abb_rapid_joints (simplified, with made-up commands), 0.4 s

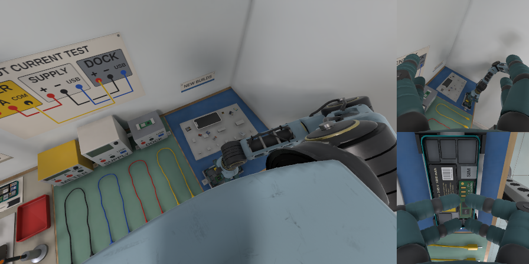R joints 22 66 -82 132 31 -71 -106, 212 -217 52, 0 -2 -100, -100 -1 0, 4, tips 19 -10 109, 19 10 109, -19 10 109, -19 -9 109. L joints 42 52 18 93 -51 94 -99, 426 312 652, 25 -96 -7, -88 -26 40, 112, tips 19 66 131, 19 -66 131, -19 -66 131, -19 66 131. Torso joints 899. Base. Head -28 60. Camera 111 -31 720, 44 -24 -87, -48 -88 0
T_ROB_R: MoveAbsJ [21.7,66.2,-82.0,131.5,30.8,-71.3,-106.0], v10, fine, tool0;
T_ROB_R: g_MoveTo 4.1;
T_ROB_R: Set_thumb [18.6,-10.2,108.8];
T_ROB_R: Set_index [18.6,10.1,108.6];
T_ROB_R: Set_middle [-18.6,9.6,108.7];
T_ROB_R: Set_ring [-18.6,-9.5,108.7];
T_ROB_L: MoveAbsJ [42.1,51.9,18.1,93.3,-51.0,93.9,-99.1], v10, fine, tool0;
T_ROB_L: g_MoveTo 111.7;
T_ROB_L: Set_thumb [18.6,66.1,131.0];
T_ROB_L: Set_index [18.6,-66.2,131.0];
T_ROB_L: Set_middle [-18.6,-66.2,131.0];
T_ROB_L: Set_ring [-18.6,66.2,131.0];
Set_torso [899.0];
Set_base [0.0,0.0,0.0];
Set_head [-28.5,60.1];

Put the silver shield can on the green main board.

T_ROB_R: MoveAbsJ [31.1,68.8,-78.6,123.7,43.3,-81.7,-125.5], v300, fine, tool0;
T_ROB_R: g_MoveTo 33.0;
T_ROB_R: Set_thumb [18.6,-24.1,109.6];
T_ROB_R: Set_index [18.6,24.7,109.5];
T_ROB_R: Set_middle [-18.6,24.1,109.6];
T_ROB_R: Set_ring [-18.6,-24.0,109.5];
Set_base [0.1,0.0,0.0];
